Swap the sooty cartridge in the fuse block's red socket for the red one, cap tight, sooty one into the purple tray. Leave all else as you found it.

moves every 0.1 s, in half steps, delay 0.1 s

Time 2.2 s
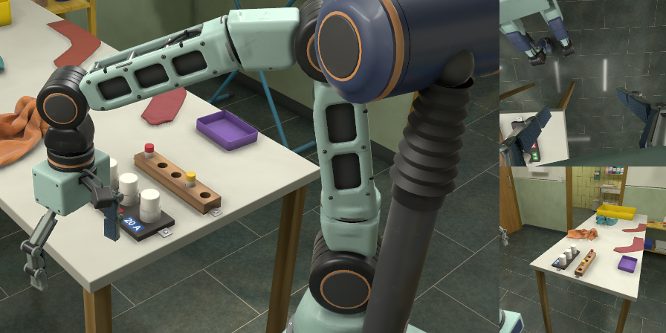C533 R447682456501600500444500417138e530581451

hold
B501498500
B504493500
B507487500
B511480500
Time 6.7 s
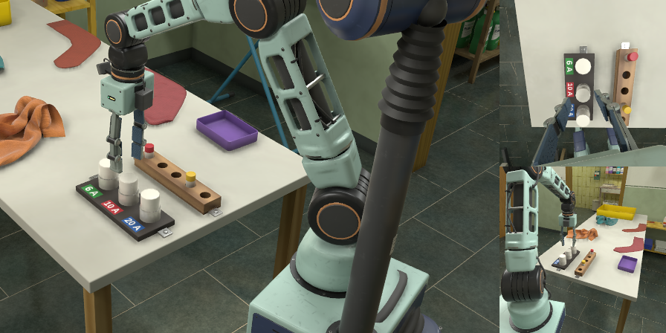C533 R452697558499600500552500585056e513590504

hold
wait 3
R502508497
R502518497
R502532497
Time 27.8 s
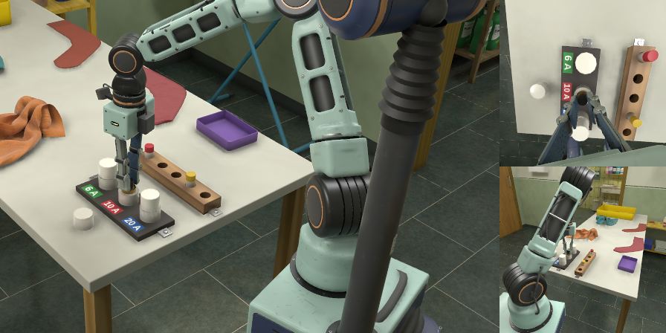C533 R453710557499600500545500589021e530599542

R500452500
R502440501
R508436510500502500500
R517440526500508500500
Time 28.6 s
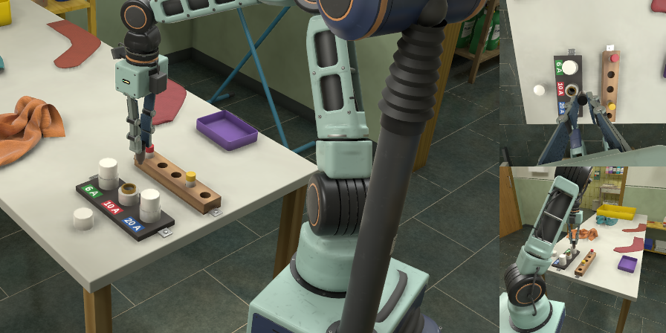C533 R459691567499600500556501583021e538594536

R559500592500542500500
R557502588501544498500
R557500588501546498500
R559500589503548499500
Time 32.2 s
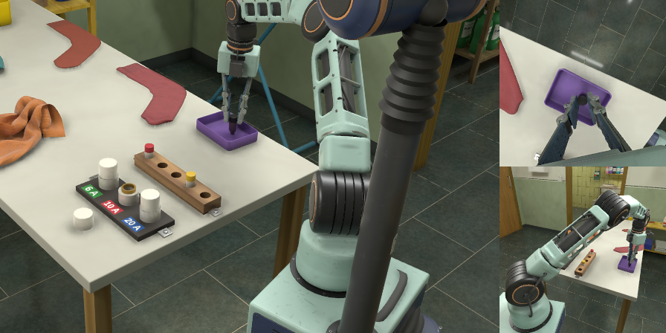C533 R507712640499600501599501487021e548619565

hold
hold
hold
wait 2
R500500500500502500517
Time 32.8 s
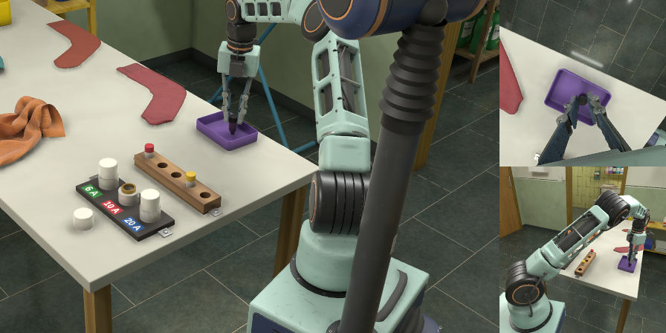C533 R507712640499600501599501487021e548619565

hold
hold
hold
hold
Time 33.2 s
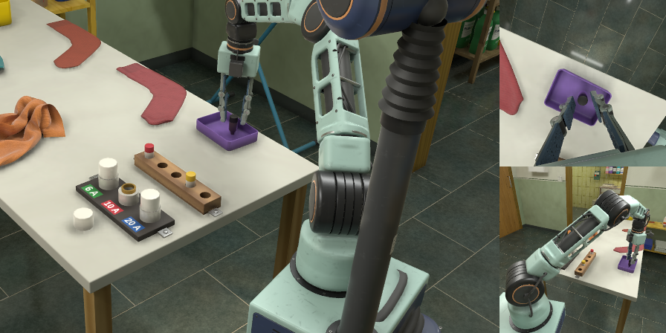C533 R507712640499600501599501486038e548619565

hold
R500488500
R498472499
R494454494
R487442487500498500500
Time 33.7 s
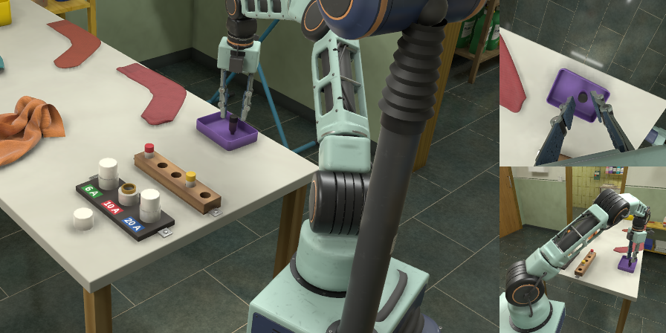C533 R506708640499600501599501486038e548618564

R466448470500490500500
R444462453500482500500
R430482437499472497500
R423494430498464499500
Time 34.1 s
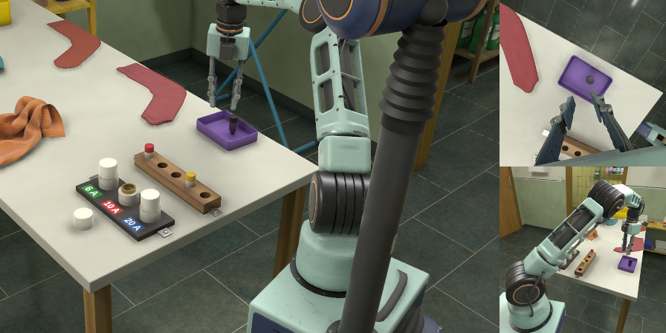C533 R498698632499600501600501496038e546612559

R418500427500460500500
R418500427500458500500
R418500427500458500500
R418502427499458502500
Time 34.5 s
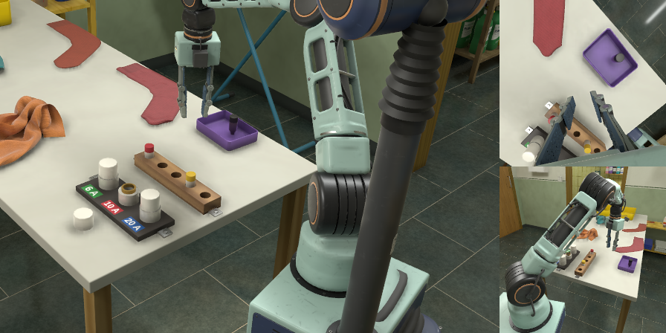C533 R480698616500600501596500526038e540607554

R423502430500464500500
R426504432500472500500
R436514443497482501500
R454524461497492501500
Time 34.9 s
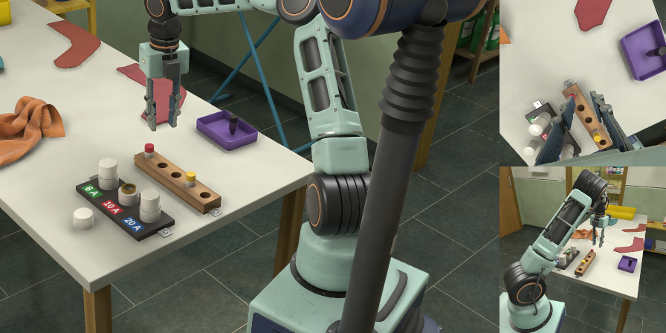C533 R463699601499600501587500549038e534606551

R476528478
R490522489
R498512499
hold
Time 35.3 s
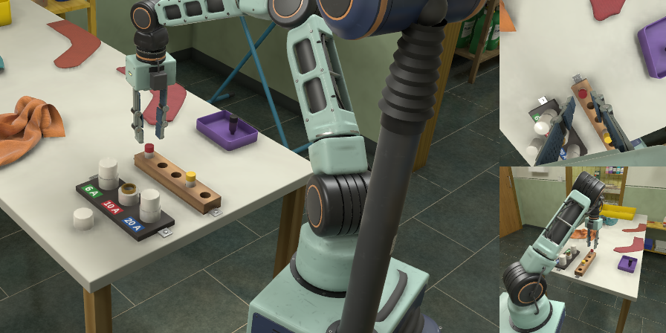C533 R459704597499600500586500551038e530607551

hold
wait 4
R500508500
R499518502
R499526502
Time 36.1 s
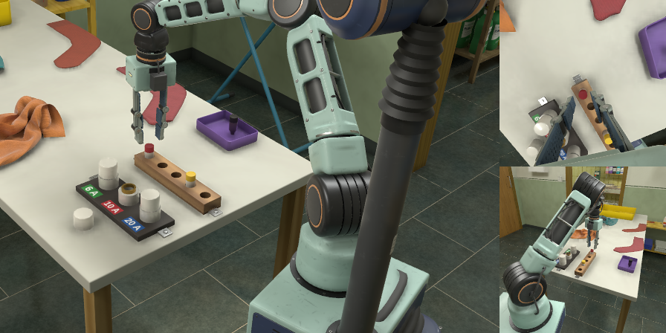C533 R459705597499600500586501551038e530608552

R500528500
R500524500
R500516500
R502508501
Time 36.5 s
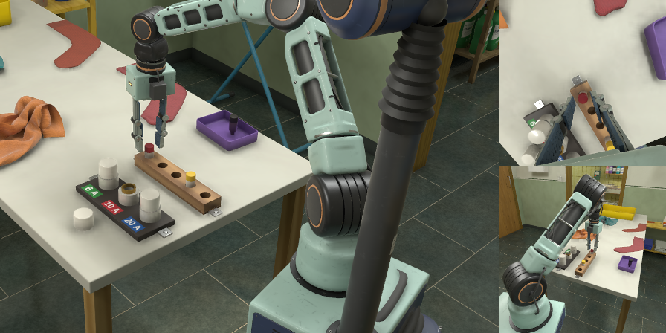C533 R458710597499600500586501551038e529609553

hold
hold
R500500500500500500462
hold
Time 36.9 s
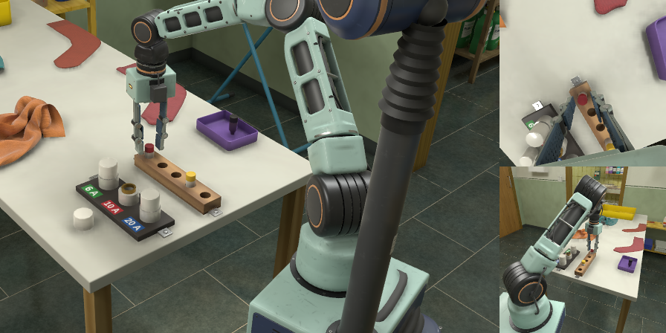C533 R459712597499600500586501551038e529610554

hold
hold
hold
hold
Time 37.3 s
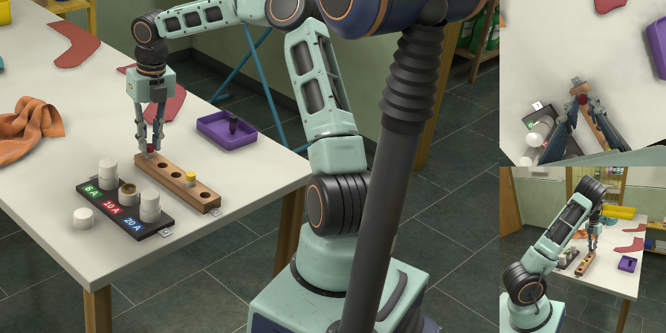C533 R459712597499600500586501551021e529610554

hold
hold
R500488500
R500472500
R500450500e510488492
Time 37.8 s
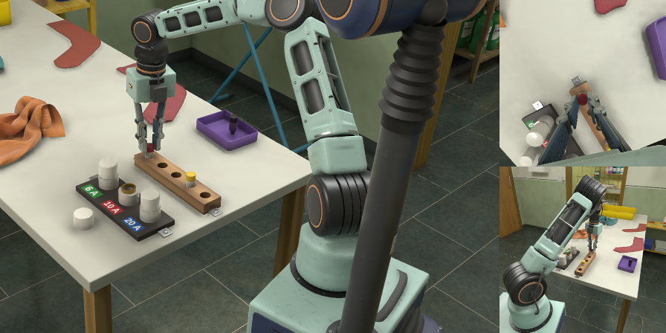C533 R459711597499600500586501551021e529609553

R499436497500496500500
R499432486500488500500
R497432470500480500500
R493448442501472498500
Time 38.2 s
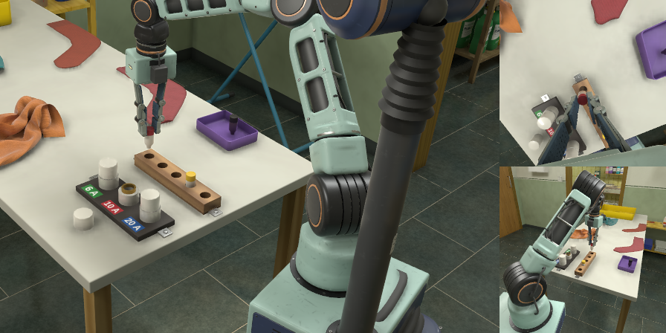C533 R458698596499600500584501554021e532606550

R486468415501462498500
R484486399498458499500
R485496397498458499500
R485506397498460499500
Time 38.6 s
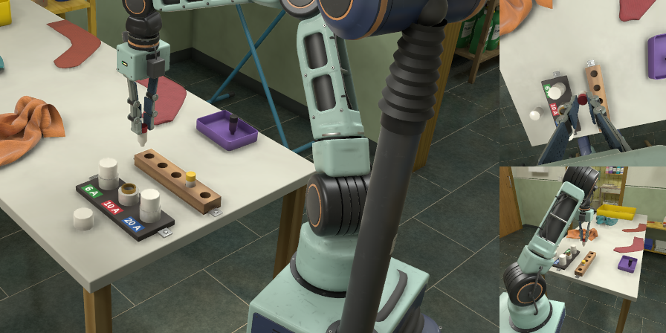C533 R456690580499600501567500574021e534598542

R484514402500466500500
R489528426498478499500
R493538454497488501500
R496536476
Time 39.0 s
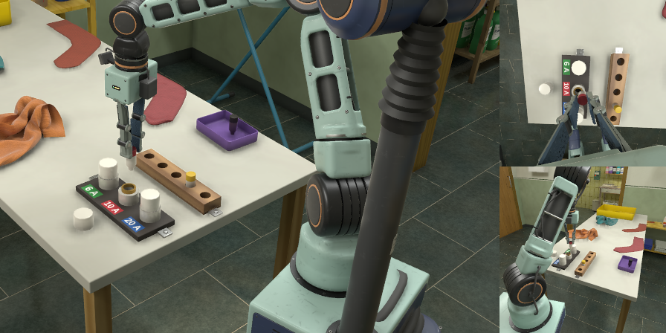C533 R453693560500600501547499588021e534594536

R500524493
R500512500
hold
hold
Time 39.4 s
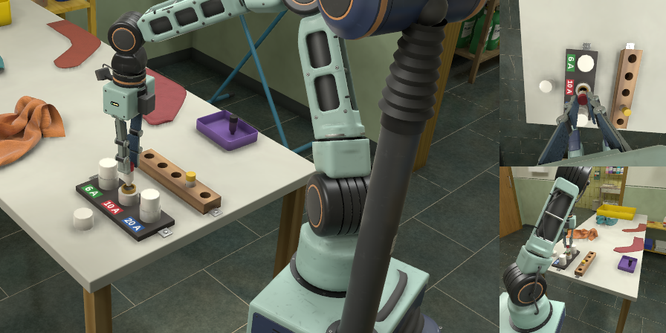C533 R453699556499600500545501589021e533595537

hold
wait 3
R500510500
R499520502
R499528502
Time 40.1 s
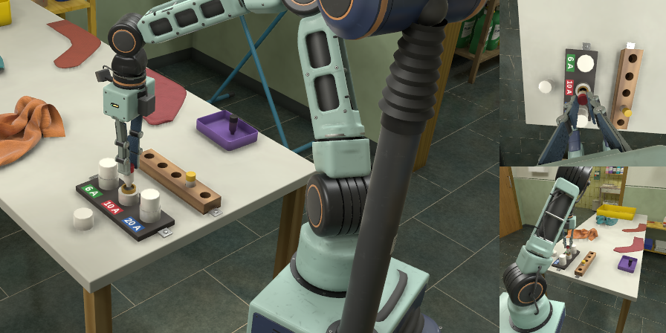C533 R453700557499600500545501589021e532595538

R500530500
R500532500
R500530500
R502522501
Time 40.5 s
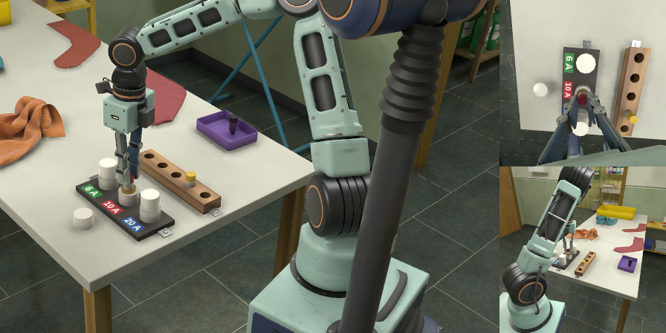C533 R453707557499600500545501589021e531597540

R500514500
R500508500
hold
hold
R500500500
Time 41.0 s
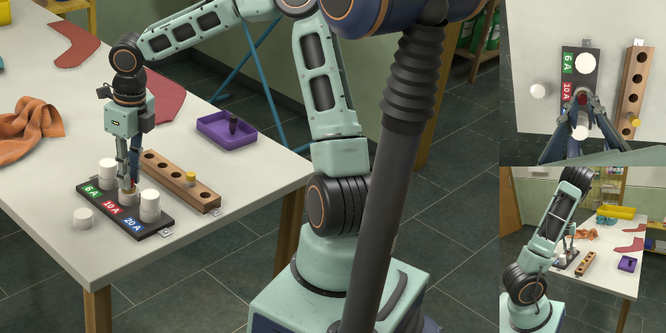C533 R453709557499600500545501589021e530598541

hold
hold
hold
R500500500500500500519
hold
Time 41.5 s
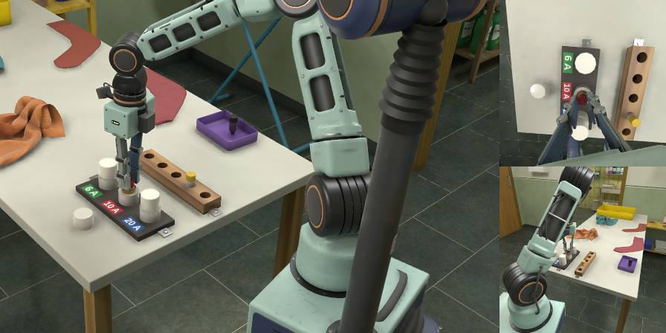C533 R453709557499600500545501589021e530598541

hold
hold
hold
hold
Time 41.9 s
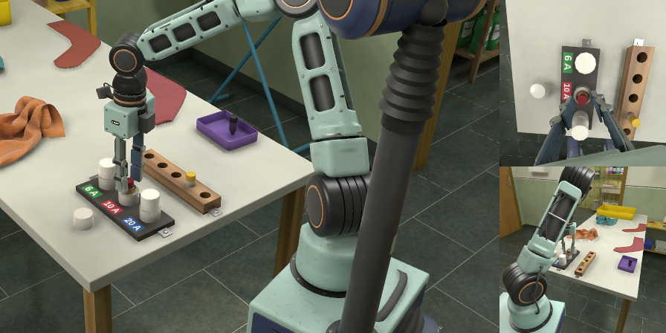C533 R453709557499600500545501589040e530598541

hold
hold
R500490500
R498478499
R492462493
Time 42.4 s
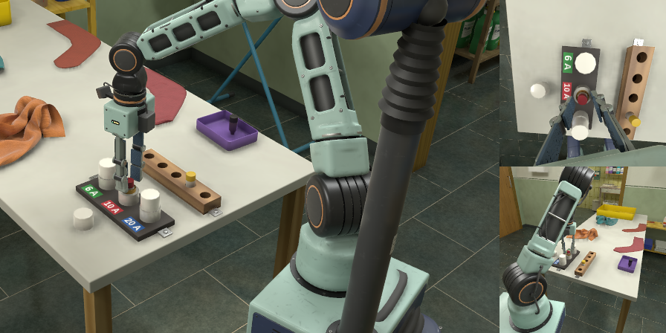C533 R453708557499600500545501589040e530598541

R484454484500500500516
R463464464
R441480443
R428500433
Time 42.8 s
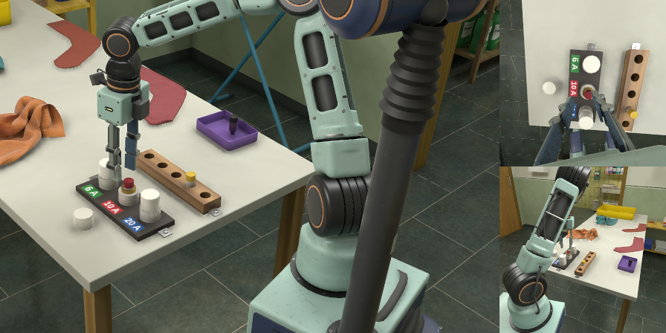C533 R449700553499600500545501589047e529596538

R431516435
R448534450
R466544468
R481538484
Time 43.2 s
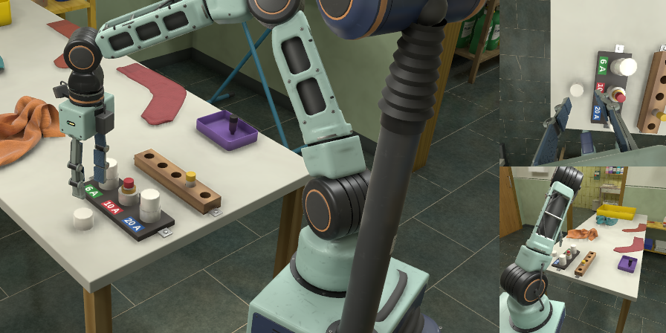C533 R435703539500600500545500589056e517601537

R493526496
R500514500
hold
hold
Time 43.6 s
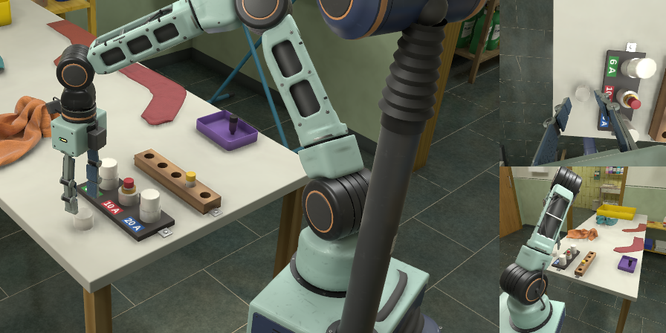C533 R432709537499600500545500589056e513603538

hold
hold
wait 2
R500512500
R500524500
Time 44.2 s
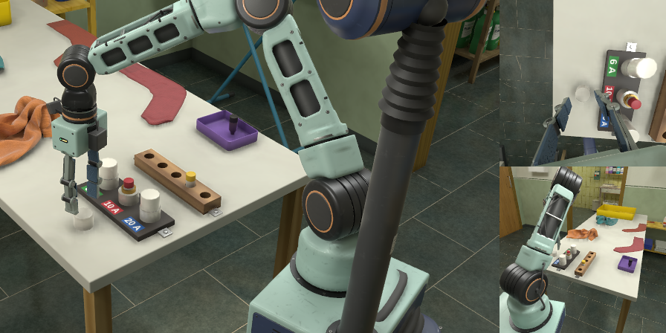C533 R432709537499600500545501589056e513603538

R500538500
R500544500
R500538500
R500522500
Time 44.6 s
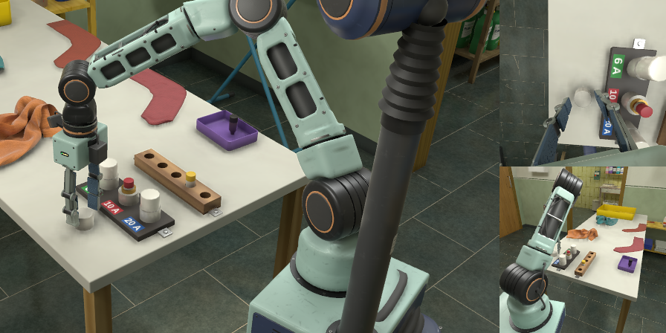C533 R432718537499600500545501589056e511606539

R500510500
hold
hold
R500500500500500500460
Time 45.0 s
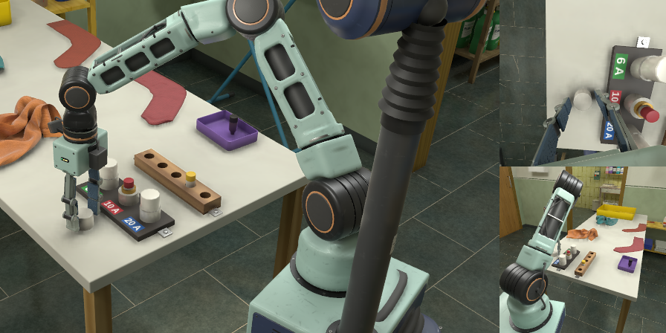C533 R432720537499600500545501589056e510607540

R500500500500500500460
R500500500500500500460
R500500500500500500460
R500500500500500500490
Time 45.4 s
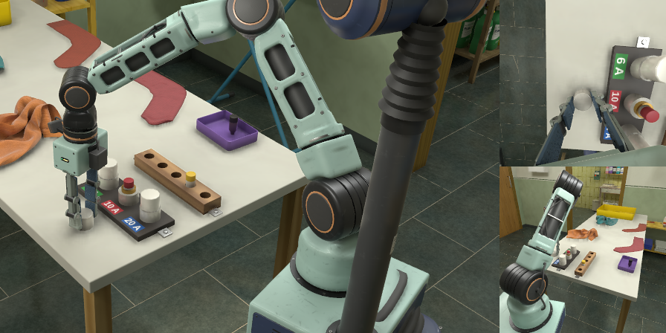C533 R432720537499600500545501589038e510607540

R500500500500500500490
R500500500500500500490
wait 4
R500488500
R500472500
R500450500
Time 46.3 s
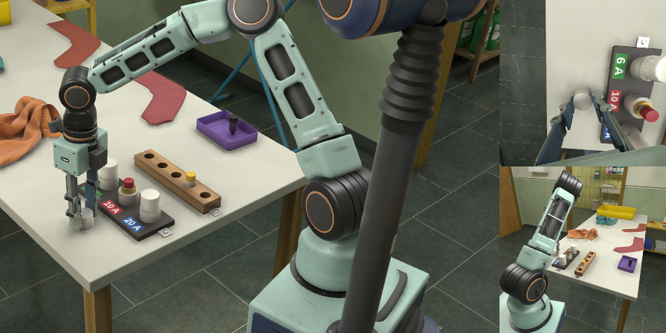C533 R432719537499600500545501589038e510607540

R502430501
R508420507
R519424516
R534442532
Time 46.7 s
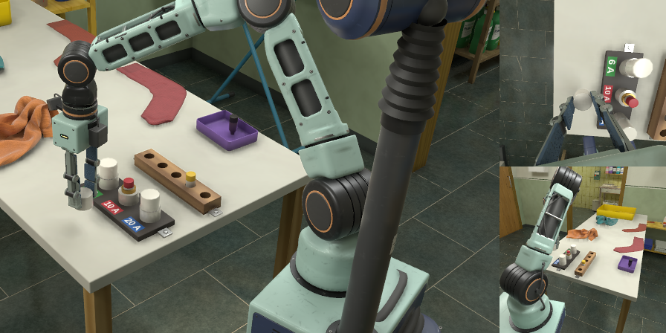C533 R433705538499600500545500589038e515601537

R550464549
R564484560
R568498562
R555512552
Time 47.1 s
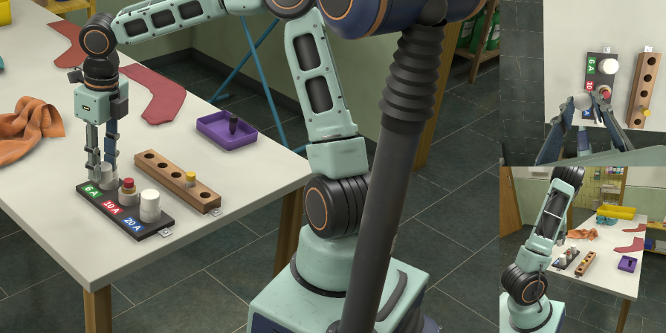C533 R443696548499600500545501589038e526596536

R540522538501500498500
R522524522
R508518510
R502512501
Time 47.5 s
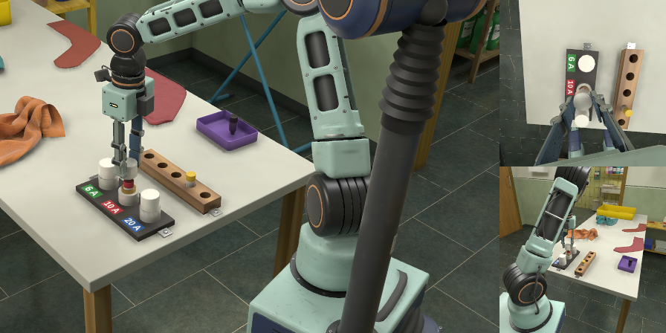C533 R452700556499600500545501589038e532595537

hold
hold
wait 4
R499508502
R499518502
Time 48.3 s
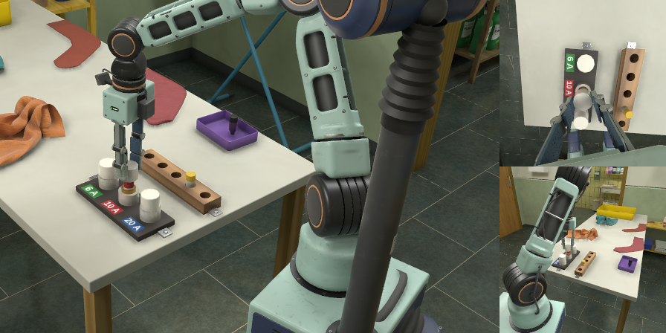C533 R453701557499600500545500589038e532596538

R501526503
R499526502
R500522500
R500514500
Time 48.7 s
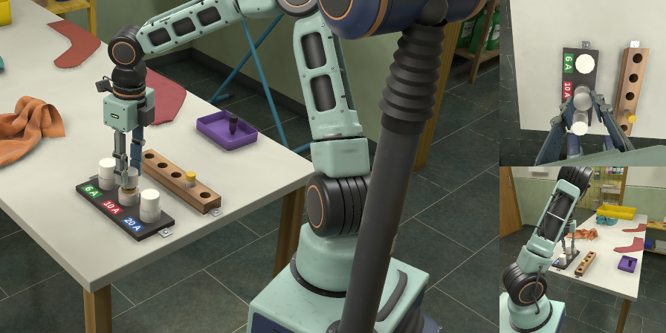C533 R453706557499600500545500589038e530597540

R500506500
hold
hold
R500504500500522500500
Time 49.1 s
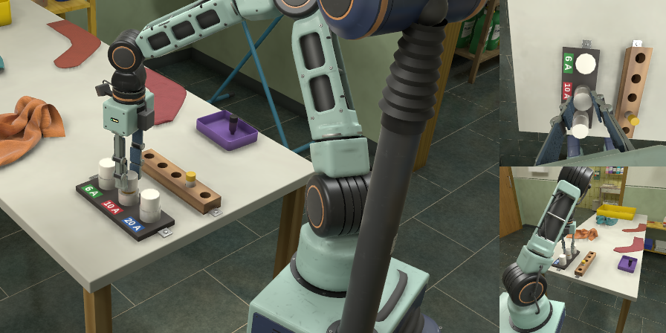C533 R452708557499600500545500589038e530598540

R500504500500548500500
R500504500500574500500
R500504500499594502500
R500504500499604502500
